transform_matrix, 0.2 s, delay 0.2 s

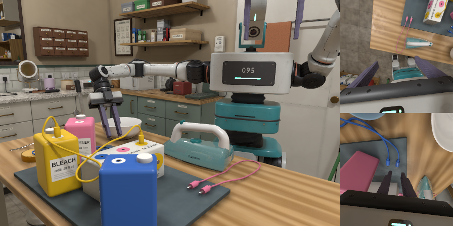R 432 -453 949, 32 45 -83, -82 57 -1, 32. L 366 72 1297, 0 0 -100, 0 -100 0, 128. Base. Camera 1211 70 1224, -91 -35 -21, -36 93 1
right matrix: -0.469 -0.823 0.320 0.432 -0.687 0.568 0.454 -0.453 -0.555 -0.007 -0.832 0.949; gripper: 0.032
left matrix: 1.000 0.002 0.000 0.366 0.002 -1.000 -0.002 0.072 0.000 0.002 -1.000 1.297; gripper: 0.128
base: 0.000 0.000 0.000

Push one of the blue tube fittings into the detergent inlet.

right matrix: -0.471 -0.822 0.319 0.432 -0.682 0.569 0.459 -0.453 -0.559 -0.001 -0.829 0.937
left matrix: 1.000 0.002 0.000 0.366 0.002 -1.000 -0.001 0.072 0.000 0.001 -1.000 1.297
